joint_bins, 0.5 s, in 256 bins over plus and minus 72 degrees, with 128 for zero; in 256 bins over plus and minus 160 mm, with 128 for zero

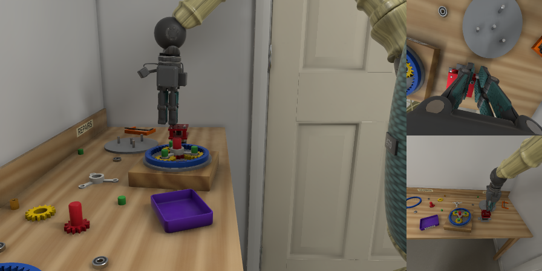R joints 149 24 11 110 -39 -44 19, 705 -288 94, 5 1 -100, 13 -99 0, 14. Torso joints 496. Camera 392 642 295, 21 -94 -25, -98 -22 0

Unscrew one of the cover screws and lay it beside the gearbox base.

130 103 107 128 168 137 209 31 128
